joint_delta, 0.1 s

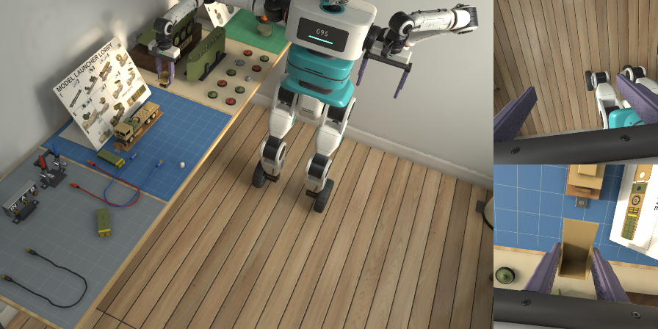R joints 61 89 -67 84 -90 84 -4, 371 -593 905, 0 0 -100, -1 -100 0, 45. L joints -12 130 40 111 135 -95 42, 337 281 1185, 0 0 -100, 0 -100 0, 128. Torso joints 375. Base. Camera 1781 326 2191, -64 -22 -74, -41 91 9

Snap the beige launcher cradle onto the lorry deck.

R501494500495498503500490 L495503500496499502497500 B531500500
